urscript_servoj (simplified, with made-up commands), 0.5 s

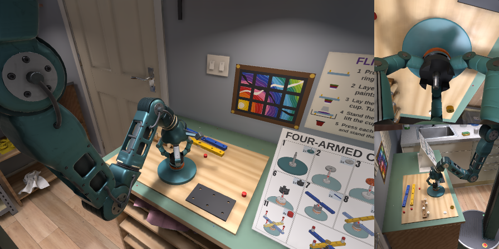R joints -26 7 126 -17 -95 -164, 420 125 68, 3 -2 -100, -100 -4 -3, 45, tips 0 -31 139, 27 15 138, -27 16 138. Torso joints 661. Base. Camera 115 -361 547, 51 70 -50, 80 -59 -1
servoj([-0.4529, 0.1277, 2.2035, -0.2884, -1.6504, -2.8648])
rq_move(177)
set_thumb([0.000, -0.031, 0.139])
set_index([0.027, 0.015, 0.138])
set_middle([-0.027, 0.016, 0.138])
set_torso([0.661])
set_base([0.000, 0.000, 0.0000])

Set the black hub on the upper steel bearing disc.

servoj([-0.4459, 0.1194, 2.1904, -0.2764, -1.6317, -2.8575])
rq_move(202)
set_thumb([0.000, -0.020, 0.133])
set_index([0.016, 0.008, 0.133])
set_middle([-0.017, 0.008, 0.134])
set_base([0.000, 0.000, 0.0004])
